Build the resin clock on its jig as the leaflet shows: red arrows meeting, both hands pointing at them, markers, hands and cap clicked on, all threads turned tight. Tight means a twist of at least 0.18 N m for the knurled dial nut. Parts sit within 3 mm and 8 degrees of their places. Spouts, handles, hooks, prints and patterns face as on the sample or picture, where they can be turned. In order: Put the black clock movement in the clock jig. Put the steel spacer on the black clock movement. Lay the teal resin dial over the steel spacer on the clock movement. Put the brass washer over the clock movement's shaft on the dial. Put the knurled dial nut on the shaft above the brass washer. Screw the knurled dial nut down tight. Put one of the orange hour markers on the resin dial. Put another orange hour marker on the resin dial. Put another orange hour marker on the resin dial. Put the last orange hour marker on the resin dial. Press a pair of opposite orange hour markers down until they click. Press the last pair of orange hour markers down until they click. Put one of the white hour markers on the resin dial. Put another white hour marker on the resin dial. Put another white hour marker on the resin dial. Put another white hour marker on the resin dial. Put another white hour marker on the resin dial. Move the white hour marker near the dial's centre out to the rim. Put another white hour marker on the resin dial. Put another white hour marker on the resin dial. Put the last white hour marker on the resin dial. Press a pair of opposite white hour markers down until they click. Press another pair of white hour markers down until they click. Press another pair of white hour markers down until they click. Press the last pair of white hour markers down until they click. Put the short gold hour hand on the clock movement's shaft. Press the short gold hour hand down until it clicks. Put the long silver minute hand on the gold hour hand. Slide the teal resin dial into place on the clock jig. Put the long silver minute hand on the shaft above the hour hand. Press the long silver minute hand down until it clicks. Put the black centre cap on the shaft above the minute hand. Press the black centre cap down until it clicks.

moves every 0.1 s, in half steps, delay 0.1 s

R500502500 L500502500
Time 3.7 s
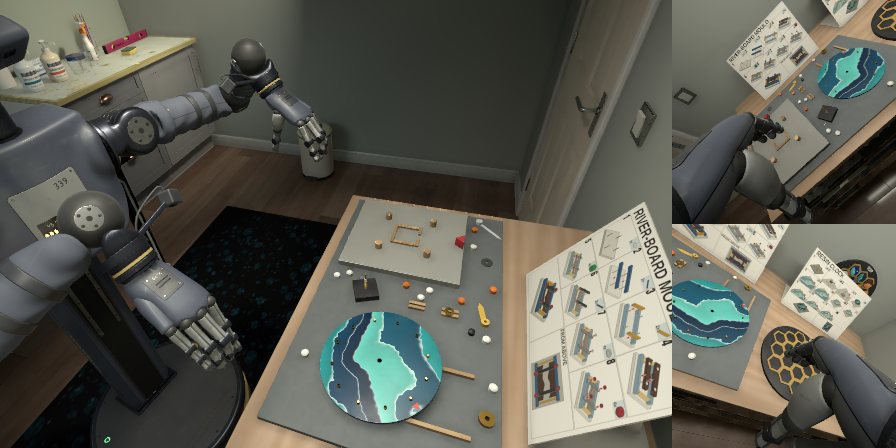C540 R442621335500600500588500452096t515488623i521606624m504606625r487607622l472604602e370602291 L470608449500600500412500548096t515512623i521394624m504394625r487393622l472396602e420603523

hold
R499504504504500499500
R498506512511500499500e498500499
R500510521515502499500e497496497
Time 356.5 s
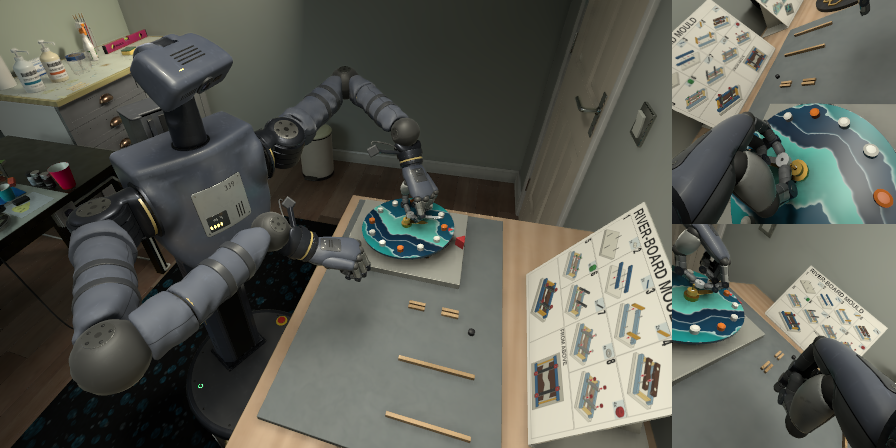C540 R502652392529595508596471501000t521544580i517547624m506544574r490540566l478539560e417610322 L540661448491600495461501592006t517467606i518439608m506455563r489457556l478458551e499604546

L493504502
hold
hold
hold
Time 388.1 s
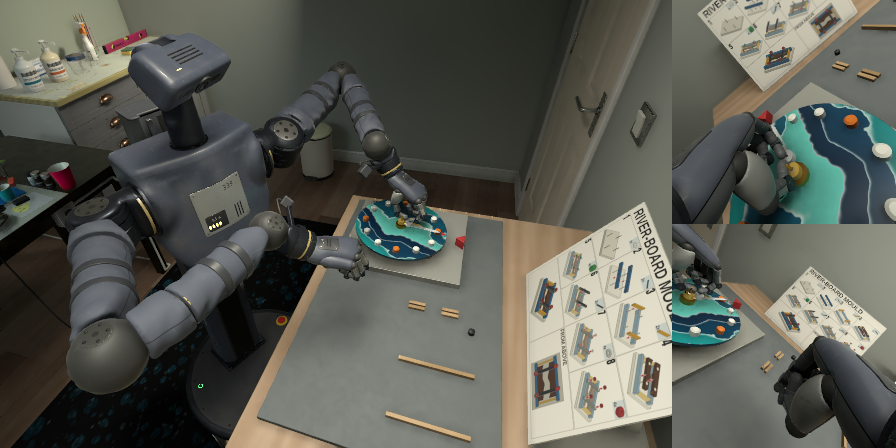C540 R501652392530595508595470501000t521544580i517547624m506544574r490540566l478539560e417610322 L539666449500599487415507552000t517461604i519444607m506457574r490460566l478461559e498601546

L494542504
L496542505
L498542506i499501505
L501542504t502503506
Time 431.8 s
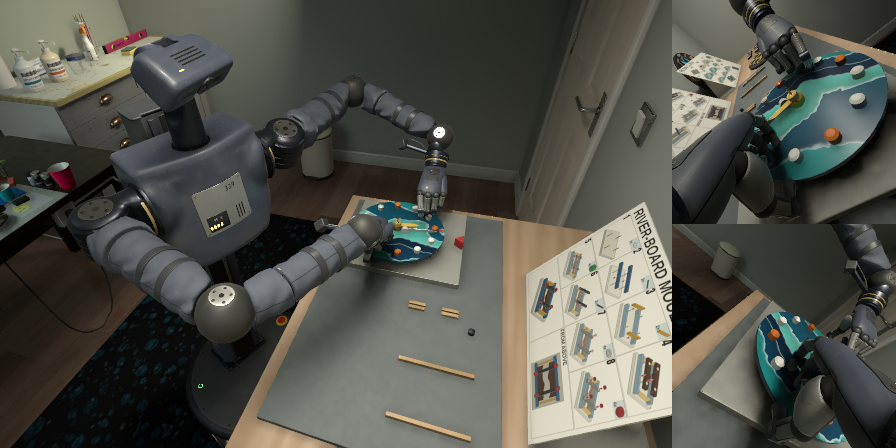C540 R514671431506598516530483594028t517517607i516576608m506544574r490540566l478539560e446623348 L552671463495599484531517594029t516483607i516423608m506457575r491460565l478461559e504610543

R502500507498500499500e504508508 L493500496500500500500
R501496504t498501499e506508508 L493498496t501498499
R501494504500500500500e504502506 L495496496
R504494508502504501500t497502498 L502496494500504500500t502497498
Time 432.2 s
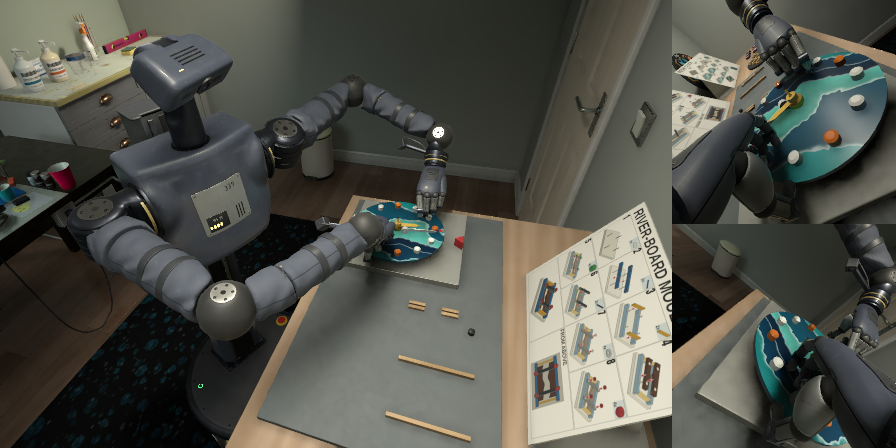C540 R514671431505599516530484594029t518516607i516576608m506544574r490540566l478539560e447622349 L551671462495599484531517594030t515484608i516423608m506457575r491460565l478461559e504610543

R505496512500508500500t497503498 L509496492500508500500
R506498514500510500500t497503498 L514498490500512500500
R507498517500512500500e505510510 L518500491499512502500t502496498
R509498518501514498500t496504498e507510511 L518500489499514502500t502496497
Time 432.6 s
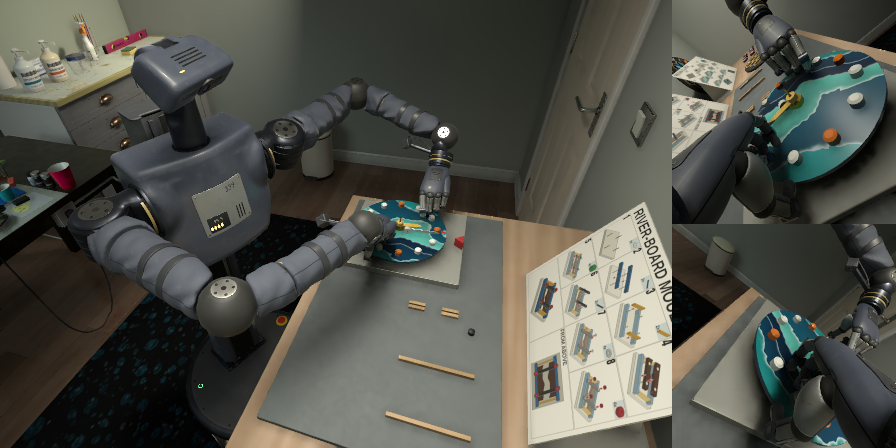C540 R515671432506599516535483592029t518516607i516576608m506544574r490540566l478539560e447621349 L554670461495599485536516592029t515484608i516423608m506457575r491460565l478461559e507612541

R509498518501514498500e507508511 L516500488500514500500
R510498516500512500500e505508510 L513498487500512500500
R508496515500510500500t496504497e505504510 L509498490500510500500t503497497
R505496512e504502508 L502498492
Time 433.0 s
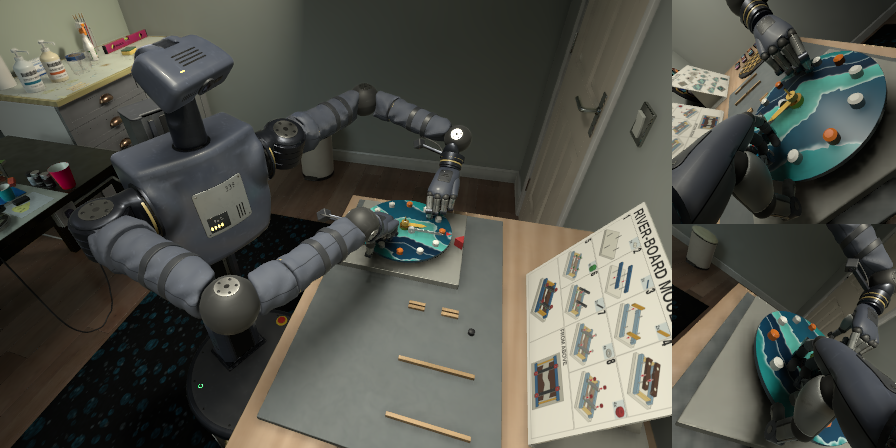C540 R517671435507599515545483588029t517516607i516576608m506544574r490540566l478539560e448621351 L559670460492599485545517588028t515483607i516423608m506457575r491460565l478461559e514615535

R502496507501502498500t496505497 Lt503497497
hold
Rt495504497
hold
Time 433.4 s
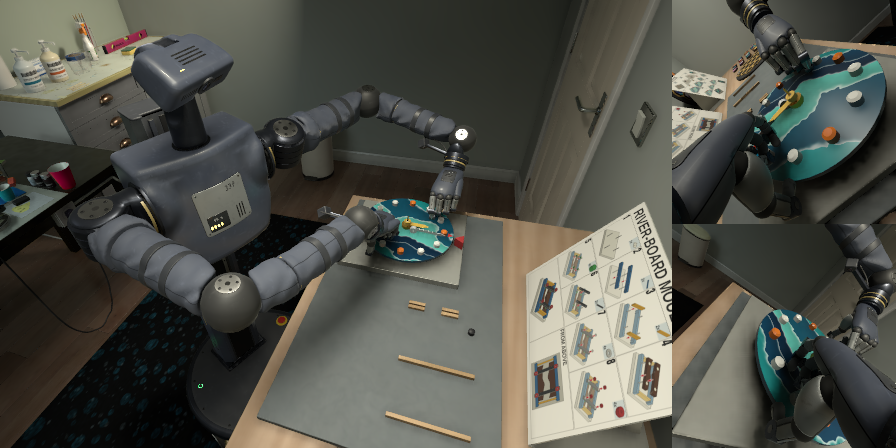C540 R517671435508599515546483587028t517517607i516576607m506544574r490540566l478539560e448620351 L560670460493599486546516587028t516483607i516423608m506457575r491460565l478461559e515615534

R502498507498500499500
R502500507497500497500 L491500495496500499500t503496496
R500500506495500496500e504514508 L491502495495502496500
R500500506493500496500e504516508 L489502494493500496500
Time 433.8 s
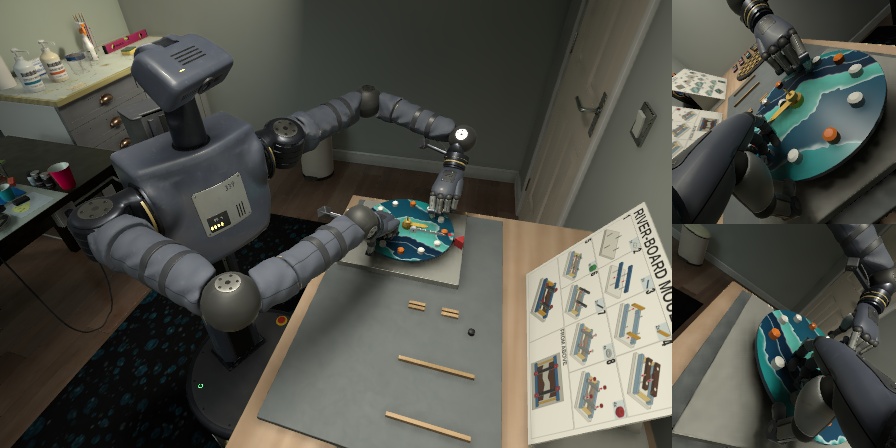C540 R518671435509599514546484587028t516517607i516576607m506544574r490540566l478539560e448620351 L561671460494599484547517587028t516482607i516423608m506457575r491460565l478461559e514615535

R499500508494500494500i499500500e504516508 L487502494494500498500
R501502509e504514508 L489504494496500499500t503498497
R502502507 L489506494
R503506505 L489508494
